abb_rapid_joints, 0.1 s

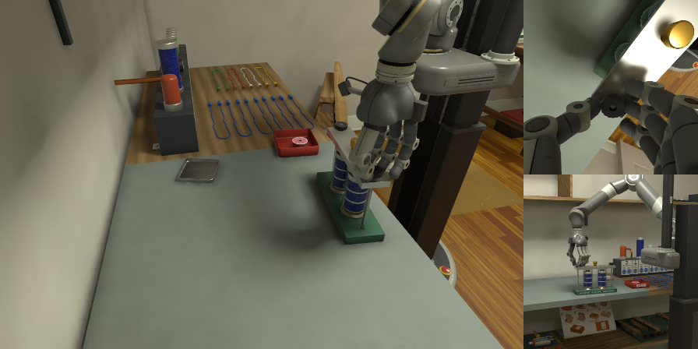R joints -20 40 39 97 -47 63 -154, 441 424 190, 0 0 -100, -89 -45 0, 29, tips 0 -25 174, 30 25 177, 0 27 178, -30 25 177. Torso joints 870. Base. Camera 781 907 548, -19 -81 -56, -97 23 -1
MoveAbsJ [-19.6,39.9,38.6,97.3,-46.7,62.8,-153.8], vmax, fine, tool0;
g_MoveTo 29.0;
Set_thumb [0.0,-24.9,174.4];
Set_index [30.3,25.5,177.2];
Set_middle [0.0,27.5,178.2];
Set_ring [-30.3,24.9,177.4];
Set_torso [870.3];
Set_base [0.0,0.0,0.0];

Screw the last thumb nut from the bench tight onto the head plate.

MoveAbsJ [-22.6,38.4,34.1,97.3,-42.5,61.4,-131.3], vmax, fine, tool0;
g_MoveTo 11.5;
Set_thumb [0.0,-14.7,171.2];
Set_index [30.3,19.4,175.8];
Set_middle [0.0,18.2,175.8];
Set_ring [-30.3,18.4,176.0];
